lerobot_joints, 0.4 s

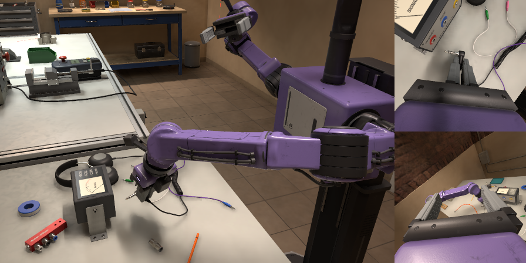R joints 143 72 88 136 88 36 48, 378 -62 447, 61 79 -7, 73 -60 -32, 94. L joints 113 32 63 81 105 63 -39, 621 92 83, 22 -40 -89, -87 -49 1, 10. Torso joints 667. Base. Camera 692 800 610, -25 -86 -45, -96 27 2
{"right_j1.pos": 143.3, "right_j2.pos": 72.0, "right_j3.pos": 88.4, "right_j4.pos": 135.6, "right_j5.pos": 88.2, "right_j6.pos": 36.4, "right_j7.pos": 48.0, "right_grip.pos": 100, "left_j1.pos": 112.7, "left_j2.pos": 32.4, "left_j3.pos": 62.9, "left_j4.pos": 81.5, "left_j5.pos": 104.9, "left_j6.pos": 63.3, "left_j7.pos": -39.2, "left_grip.pos": 11, "t1.pos": 666.9, "forward.pos": 0.0, "left.pos": 0.0, "turn_left.pos": 0.0}

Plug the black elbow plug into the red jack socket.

{"right_j1.pos": 143.3, "right_j2.pos": 72.0, "right_j3.pos": 88.4, "right_j4.pos": 135.6, "right_j5.pos": 88.3, "right_j6.pos": 36.4, "right_j7.pos": 47.9, "right_grip.pos": 100, "left_j1.pos": 107.4, "left_j2.pos": 28.9, "left_j3.pos": 66.9, "left_j4.pos": 67.0, "left_j5.pos": 110.1, "left_j6.pos": 76.0, "left_j7.pos": -73.2, "left_grip.pos": 0, "t1.pos": 666.9, "forward.pos": 0.0, "left.pos": 0.0, "turn_left.pos": 0.0}
